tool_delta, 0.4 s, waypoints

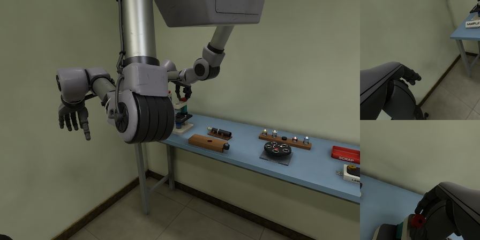R 3 369 1272, 0 100 0, 85 0 53, 26, tips 14 26 124, 22 66 125, 5 67 125, -12 43 56, -28 40 51. L -354 305 688, 1 100 1, 60 1 -80, 96, tips 15 12 123, 26 -105 124, 5 -106 125, -16 -106 122, -40 -102 103. Base. Camera 561, -2 37 93, 100 4 0

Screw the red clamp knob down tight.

R498499500500499399505t500498500i500503500m500503500r500500502l500500501 L500501501500500500500 B501500500
